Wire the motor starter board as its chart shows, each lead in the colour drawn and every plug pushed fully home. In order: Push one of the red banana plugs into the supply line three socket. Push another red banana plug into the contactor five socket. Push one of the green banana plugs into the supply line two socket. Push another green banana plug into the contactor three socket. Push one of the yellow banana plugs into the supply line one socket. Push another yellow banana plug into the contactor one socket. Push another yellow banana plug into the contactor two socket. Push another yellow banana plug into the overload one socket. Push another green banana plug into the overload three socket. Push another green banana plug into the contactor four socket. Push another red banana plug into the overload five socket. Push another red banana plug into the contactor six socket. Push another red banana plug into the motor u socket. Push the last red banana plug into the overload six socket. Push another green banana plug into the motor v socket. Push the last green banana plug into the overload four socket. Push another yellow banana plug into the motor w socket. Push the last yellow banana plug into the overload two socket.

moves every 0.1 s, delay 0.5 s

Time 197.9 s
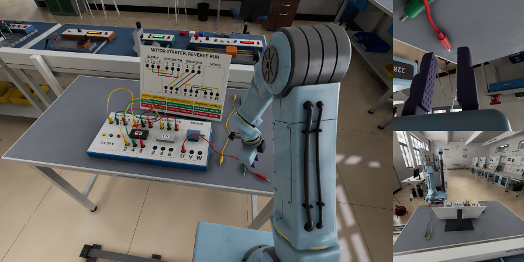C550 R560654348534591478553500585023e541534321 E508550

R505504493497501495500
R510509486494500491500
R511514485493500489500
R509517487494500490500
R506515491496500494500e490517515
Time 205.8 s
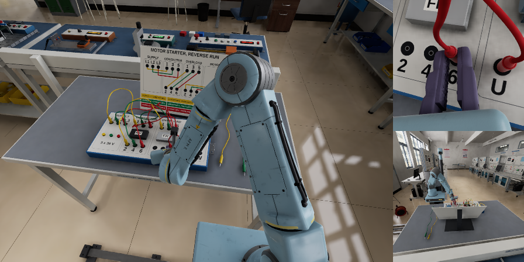C550 R476651364483556581598499521010e525552335 E508550

R500504500499500499510
R500504500499500499508
hold
hold
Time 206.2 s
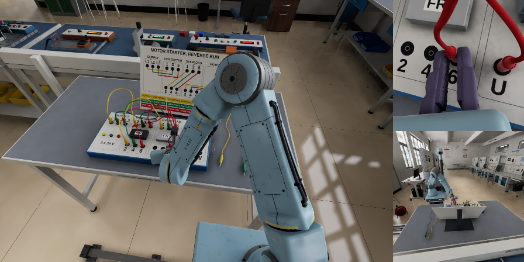C550 R476651364483556581598499521010e525552335 E508550

R500500500
R501499499
R502498498
R503494493e506496499
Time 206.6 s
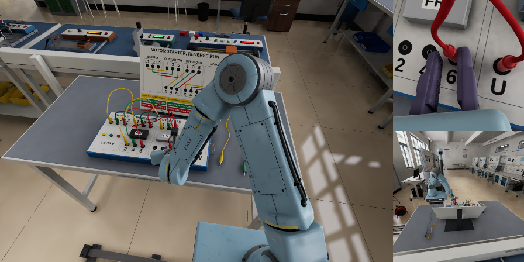C550 R477651363484557581598499520018e525553335 E508550

R504487485500500501500e513495500
R508477475498501501500e517483491
R512467468495502499500e517465474
R518462466490503498500
R524461467484504497505
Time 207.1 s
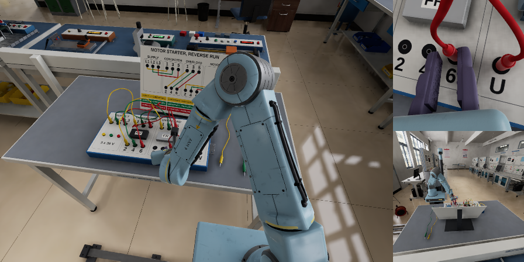C550 R477651363484557580598499521018e526552335 E508550

R531470473480505496500
R534480479479505496500e540466452
R537487486479505497500e538476459
R539494493479505498500e535485470
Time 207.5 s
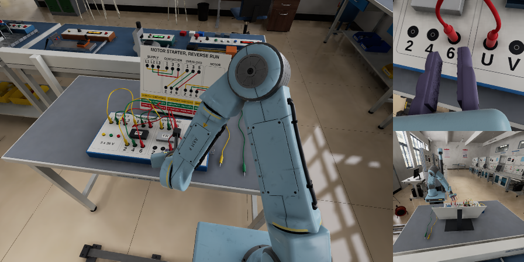C550 R480642353485560579598500519018e532544330 E508550

R540499498479505499500e536494483
R543502503479505499500e543504499
R547505507477506499500e553515514
R549508511475506499500e559525524
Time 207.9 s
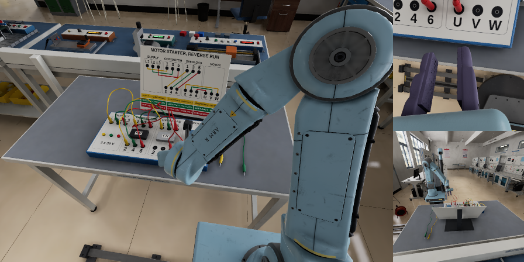C550 R493628341493579561599499513023e548524308 E508550

R550511514474506500500e558533528
R548514515474506501500e551537527
R548518517473507501500e544540528
R546523517475506501500e535541528
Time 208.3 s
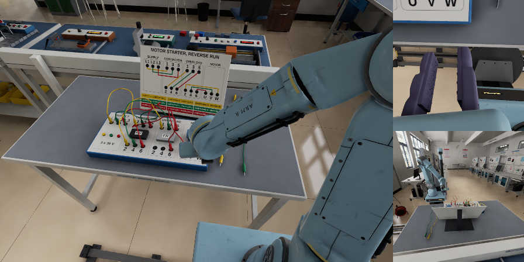C550 R510627340499594535600499506023e564521300 E508550

R543528517477505501500e530543529
R538533515481505501500e524542526
R530536512488503501500e518538522
R521534509493501500500e513531517
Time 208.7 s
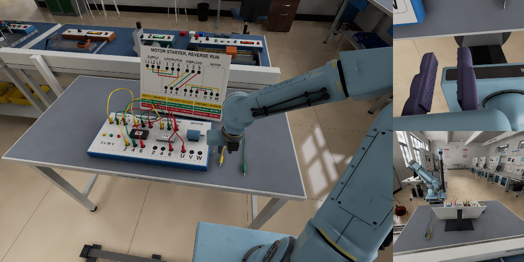C550 R531631345500600498600500497023e588534310 E508550

R512527506
R506517503
R503508501
hold
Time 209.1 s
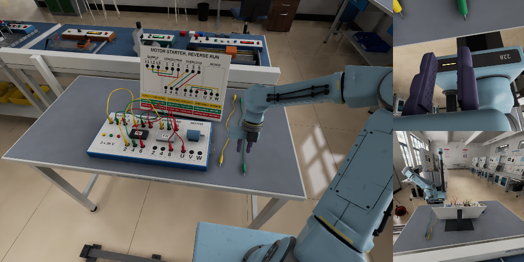C550 R549643351496594465599500489023e601552321 E508550

hold
hold
R495504492495500501500
R491509484489500502500
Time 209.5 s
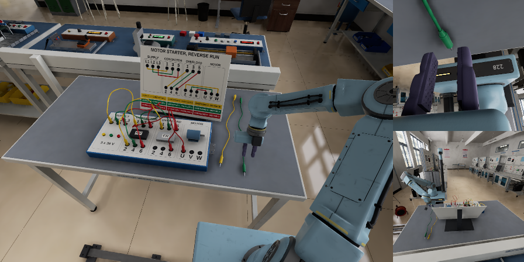C550 R556655354496591459599499488023e605562327 E508550

R491515483487500502500e504526514
R492517485488500501500e512538514
R495516491493500501500e511532509
R497512496e504517505
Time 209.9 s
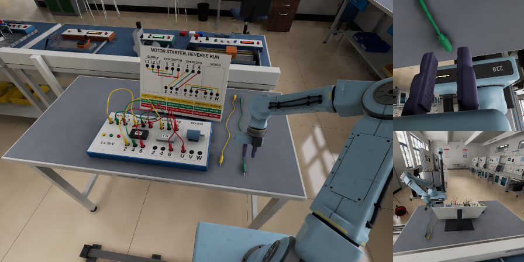C550 R556655354496591459599499488023e605562327 E508550

R499506498
R500502499
hold
R500500500500500500476
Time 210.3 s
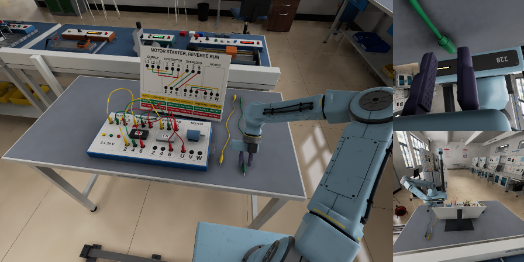C550 R552662347494582443599500488023e607573332 E508550

hold
hold
hold
hold
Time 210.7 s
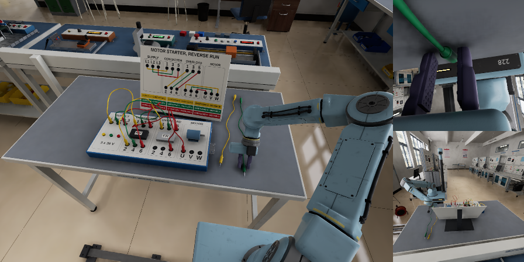C550 R552664346493582443599500488023e609577334 E508550

hold
hold
hold
R500487498e503495495
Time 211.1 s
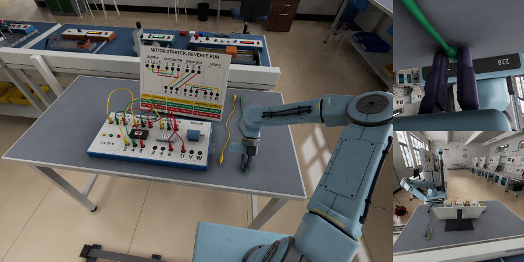C550 R552664346493582443599500488010e609577333 E508550

R500474496e517506489
R502462490504497499500e523500481
R505453482508494499500e521483472
R505449475515490499500e518469463
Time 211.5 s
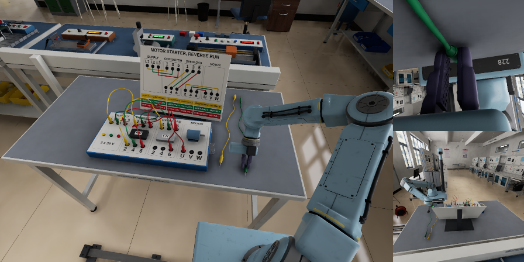C550 R552664346493582443599500488010e609577333 E508550

R507454472520487500500e517464456
R506459470523485501500e516465451
R505461469524484502500e518471447
R493468479524484504500e512483462
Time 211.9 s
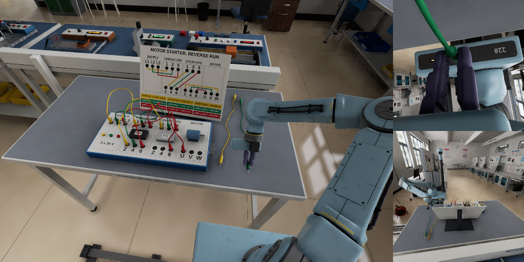C550 R552652343495584447600500491010e614577328 E508550

R476476493523484505500e502493488
R463486509523484507500e495503512
R458493519523484509500e493513527
R457498526523484511500e492523535
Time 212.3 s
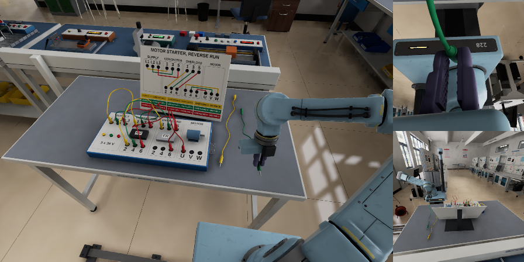C550 R555632331503597475599500511010e622562310 E508550

R456500528523484512500e493531538
R457501529523484513500e493541540
R457502529522483514500e494552541
R457504530520483516500e493564541
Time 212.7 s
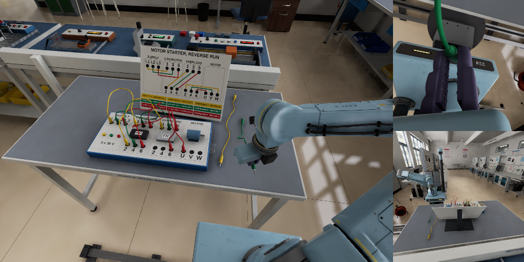C550 R544623330496599511594500535010e624558303 E508550

R457506530519484517500e492571537
R457511530517486516500e489567531
R457517530514488515500e481574528
R465527525510491511500
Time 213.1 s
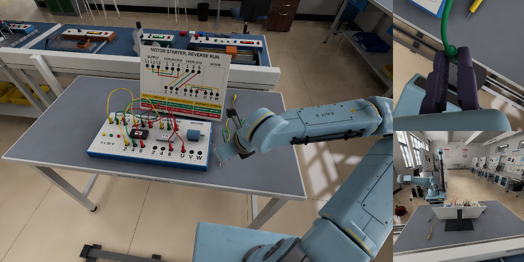C550 R525622342473588539583500556010e620570319 E508550

R476538517505494507500e486573510
R487538508502497503500e491557502
R495533503e494540498
R499521501e498523497
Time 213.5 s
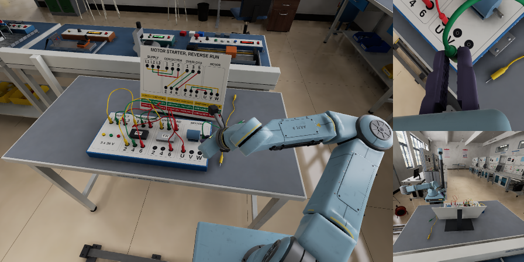C550 R506625355445566551568500574010e616597334 E508550

R500509500
hold
hold
R500501500501500500500
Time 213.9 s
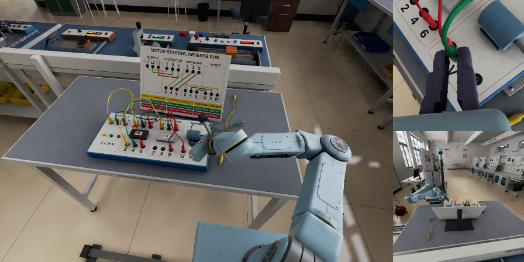C550 R497640361435557550562501579010e610626340 E508550

R500503500502500501500e501503498
R501506500503500501500e502503497
R501507500e502500498
R500506500e502498499
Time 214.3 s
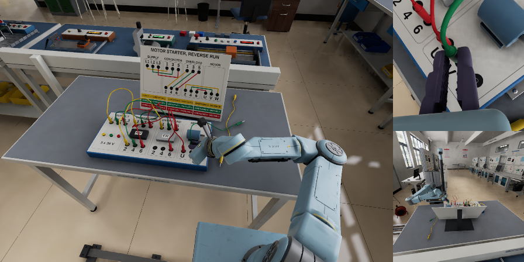C550 R497643361435557551562501579010e609632339 E508550

R500505500e501500499
R500506500e501502499
R500508500e502504498
R500509500e503502498
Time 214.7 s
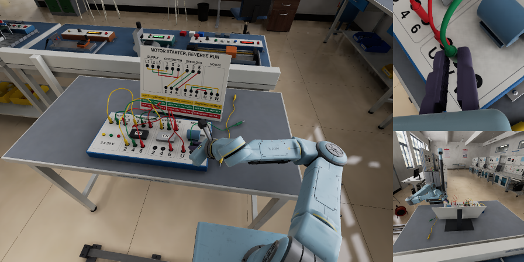C550 R497645361435555552562499578010e610633338 E508550

R500511500e502500499
R500513500e501499500
R500511500e501499500
Re500502500
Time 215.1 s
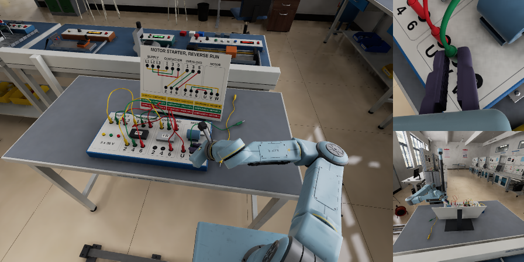C550 R497647361435555552562499579010e611633338 E508550

R500503501499500499500
R500501501
R500502501
R500503500
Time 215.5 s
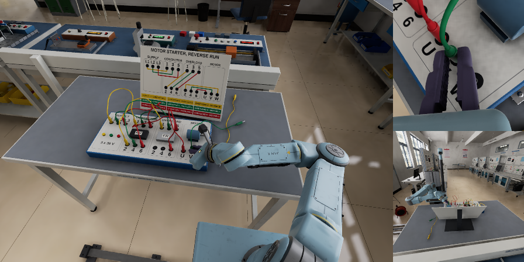C550 R497650361434554553562499578010e611633337 E508550

hold
hold
R500504501499500499510
R500504501499500499508
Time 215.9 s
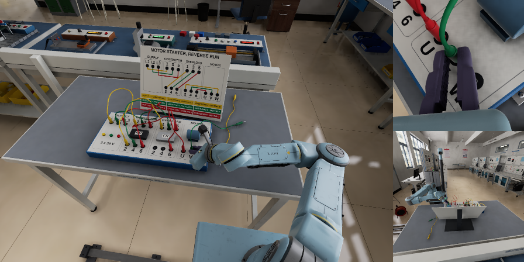C550 R497651361434554552562499579010e612633337 E508550

R500502500
hold
R501499500
R503499500
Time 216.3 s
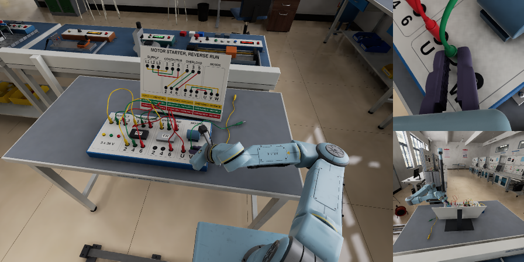C550 R497651361434554553562499579010e612634337 E508550

R507494497
R513486493
R521474492498499499500
R527462494497496497500e530442481
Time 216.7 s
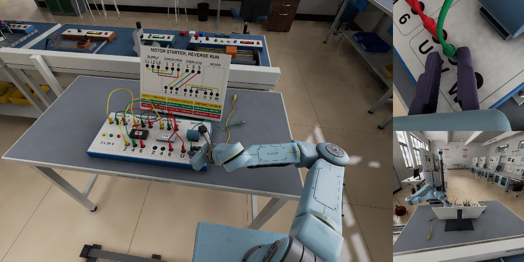C550 R497652361435555552562499579018e612633337 E508550

R528459497495493494500
R525464500494490491500e521427474
R522470502493488490500e512431473
R522475503493488489505e506431472
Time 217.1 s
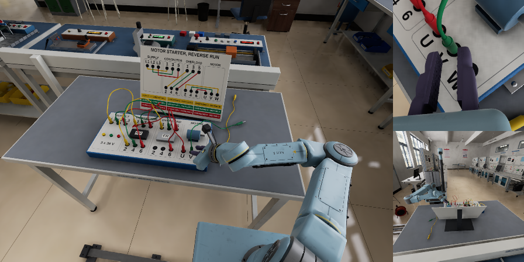C550 R502647359435555552562499579018e615629335 E508550

R524480503494488488500e501440474
R525485504495488489500e500464481
R528488507495487488500e501484489
R534493514495484484500e497494499
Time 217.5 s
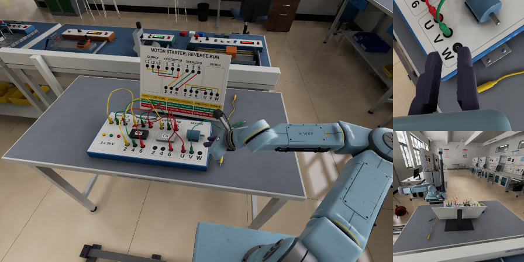C550 R513632358436565540552499585018e626601326 E508550

R536499522494481480500e490494509
R531506532495480479500e479492521
R524511540497480478500e471494530
R518515545499480477500e464497536
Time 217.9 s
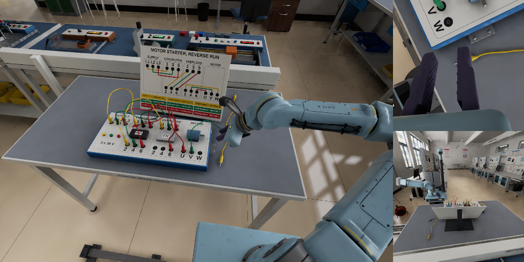C550 R524623360442578523536500593023e627578315 E508550

R513518546501480477500
R509522545503480478500
R507526545504481478500e462510533
R506531543506481479500e465519532
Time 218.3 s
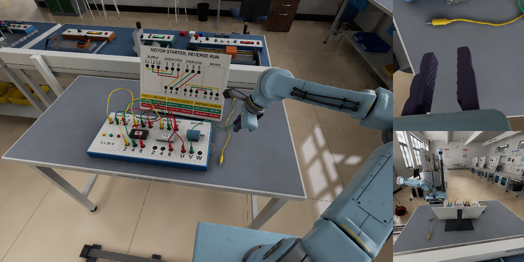C550 R538624370463593503509500600023e623575318 E508550

R505536541506483481500e471526528
R504539535505488486500e478530523
R503537527504492491500e485530518
R502531519
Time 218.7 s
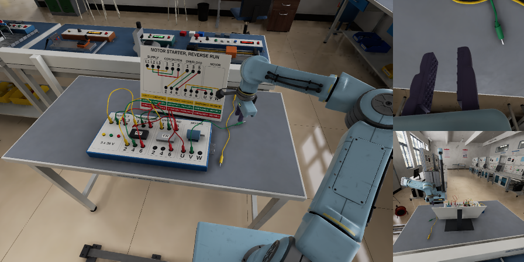C550 R543631389494600499479500598023e608575333 E508550

R501523512
R500513506501500499500
hold
hold
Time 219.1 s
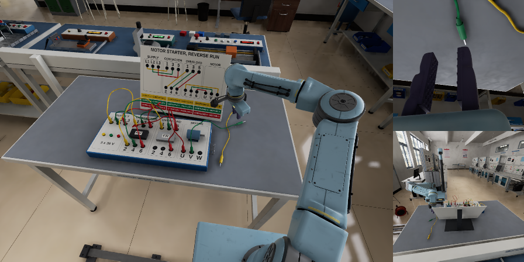C550 R545646405516598507459501591023e596584345 E508550

hold
R507508500501500498500
R514515499502500496500
R516520499503501495500
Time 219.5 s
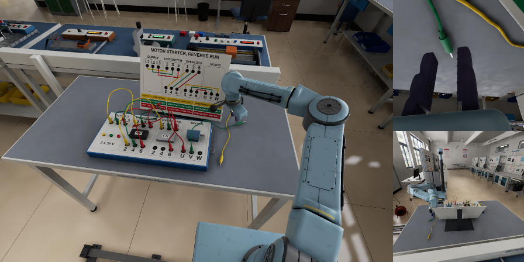C550 R546654409519598509457500590023e593592348 E508550

R512520500503501495500e505512500
R507518500e503513501
R503513500e502511501
R501506500500500499500e500506501
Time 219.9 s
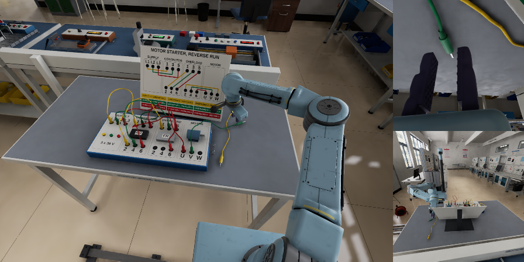C550 R548656409521597510457500590023e593593348 E508550

Re500502500
hold
R500500500500500500476
hold
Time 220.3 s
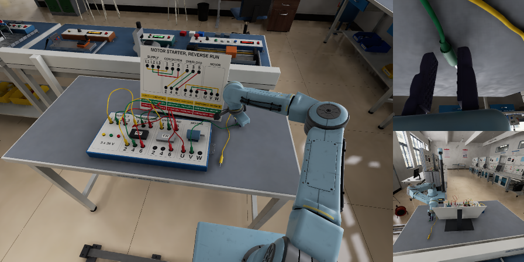C550 R552664409526596512458500591023e596597348 E508550

hold
hold
hold
hold
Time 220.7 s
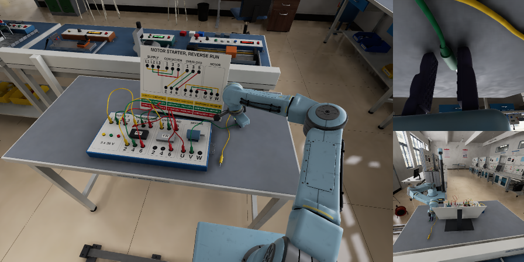C550 R552665409527595512458500591023e596599348 E508550

hold
hold
R500485498
R499468496500501501500
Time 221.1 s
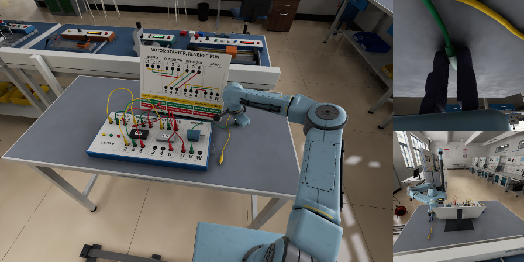C550 R552665409527595512457500591010e596599348 E508550

R499453491499504502500e501464491
R498447487498507504500e502461488
R498443483497511507500e503457484
R497443481497515509500e503457481
R498447479497519511500e505460478
R497448476497522514500e509462474
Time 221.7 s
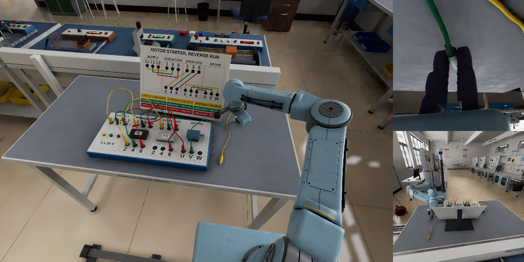C550 R552658408527596512458500591010e596593347 E508550

R497453475498524516500e513466471
R496455473499525516500e516468467
R496459469501525516500
R494462466503525516500
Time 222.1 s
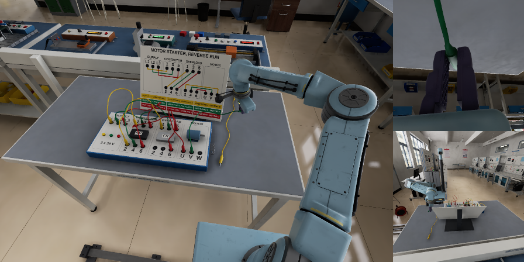C550 R551635402519598506473500596010e597575340 E508550

R490466462504525516500
R484471461505525516500e517474452
R476478463507525515500e510475455
R467484467508525514500e499473459
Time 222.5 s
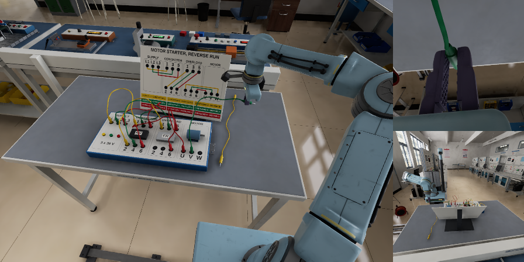C550 R549614391498600501507499600010e602560328 E508550

R458489476509525513500
R454494486511524512500
R454497493511523510500e461466481
R455499497511522509500e455470487
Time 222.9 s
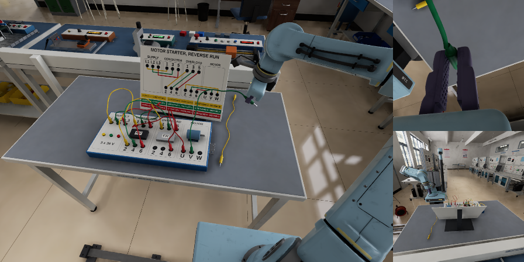C550 R545599375478597512544499590010e610547308 E508550

R461500501511519508500e450472488
R465501502510516506500e444474486
R469502502509515504500e440477486
R472503502508514504500e438480484
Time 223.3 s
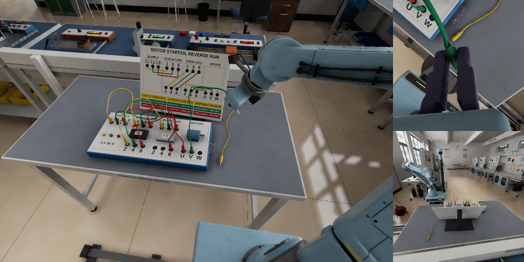C550 R528594365469588535574499567010e603533293 E508550

R475502502508512503500e446486486
R480502502507510502500e462494495
R483502503506509502500e477500506
R483502503506508501500e485503514
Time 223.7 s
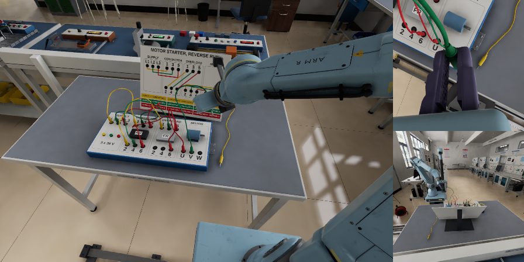C550 R511594365474578556590499543010e581521288 E508550

R482502503506509501500
R480503503506510501500
R479505504507511501500
R477508505508512501500
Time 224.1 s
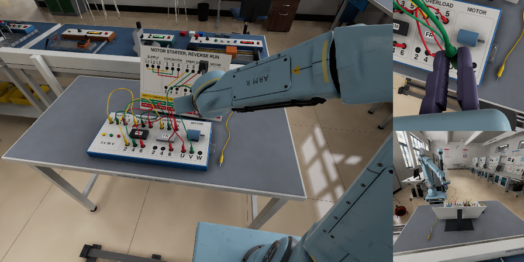C550 R501595366482570569597499526010e560515283 E508550

R476508505508513501500
R476510504508513500500
R476515504509514499500
R476519505509515498500
